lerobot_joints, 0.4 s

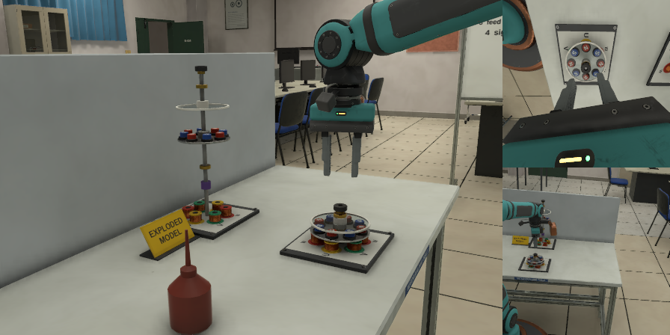R joints 13 -17 123 0 74 61, 464 -95 151, 0 0 -100, 96 27 0, 39. Camera 152 695 358, 53 -82 -23, -84 -54 -2
{"j1.pos": 13.3, "j2.pos": -16.5, "j3.pos": 122.8, "j4.pos": 0.0, "j5.pos": 73.6, "j6.pos": 61.0, "grip.pos": 36}

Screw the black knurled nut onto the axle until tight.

{"j1.pos": 13.2, "j2.pos": -17.0, "j3.pos": 120.4, "j4.pos": 0.0, "j5.pos": 76.6, "j6.pos": 61.0, "grip.pos": 36}
